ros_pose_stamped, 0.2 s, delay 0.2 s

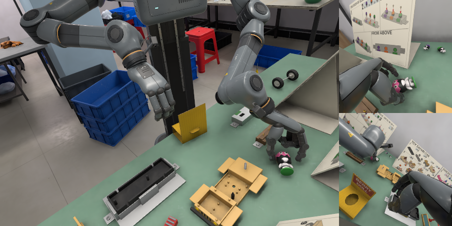R 524 -192 169, 1 1 -100, 95 32 1, 27, tips 17 25 124, 25 69 125, 6 69 124, -15 69 121. L 697 91 23, 31 -16 -94, -29 -95 6, 31, tips 17 -14 124, 26 -78 125, 6 -44 75, -13 -40 67. Base. Camera 1024 -263 510, -80 14 -58, 28 95 -15
right_pose: {position: {x: 0.5243, y: -0.1920, z: 0.1685}, orientation: {x: 0.585, y: 0.811, z: 0.008, w: 0.000}}
right_gripper: {position: 0.0272}
right_thumb: {thumb_x: 0.0167, thumb_y: 0.0249, thumb_z: 0.1238}
right_index: {index_x: 0.0255, index_y: 0.0688, index_z: 0.1249}
right_middle: {middle_x: 0.0056, middle_y: 0.0685, middle_z: 0.1245}
right_ring: {ring_x: -0.0146, ring_y: 0.0692, ring_z: 0.1208}
left_pose: {position: {x: 0.6969, y: 0.0910, z: 0.0234}, orientation: {x: 0.974, y: -0.141, z: 0.167, w: 0.055}}
left_gripper: {position: 0.0306}
left_thumb: {thumb_x: 0.0165, thumb_y: -0.0139, thumb_z: 0.1238}
left_index: {index_x: 0.0264, index_y: -0.0781, index_z: 0.1250}
left_middle: {middle_x: 0.0056, middle_y: -0.0439, middle_z: 0.0751}
left_ring: {ring_x: -0.0131, ring_y: -0.0403, ring_z: 0.0669}
base: {forward: 0.0000, left: 0.0000, turn_left: 0.000}

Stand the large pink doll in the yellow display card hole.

right_pose: {position: {x: 0.5243, y: -0.1918, z: 0.1683}, orientation: {x: 0.585, y: 0.811, z: 0.008, w: 0.000}}
right_gripper: {position: 0.0267}
right_thumb: {thumb_x: 0.0168, thumb_y: 0.0250, thumb_z: 0.1239}
right_index: {index_x: 0.0259, index_y: 0.0687, index_z: 0.1250}
right_middle: {middle_x: 0.0056, middle_y: 0.0682, middle_z: 0.1238}
right_ring: {ring_x: -0.0146, ring_y: 0.0689, ring_z: 0.1207}
left_pose: {position: {x: 0.6970, y: 0.0911, z: 0.0234}, orientation: {x: 0.974, y: -0.141, z: 0.167, w: 0.055}}
left_gripper: {position: 0.0216}
left_thumb: {thumb_x: 0.0165, thumb_y: -0.0188, thumb_z: 0.1238}
left_index: {index_x: 0.0251, index_y: -0.0702, index_z: 0.1250}
left_middle: {middle_x: 0.0056, middle_y: -0.0439, middle_z: 0.0744}
left_ring: {ring_x: -0.0131, ring_y: -0.0403, ring_z: 0.0670}
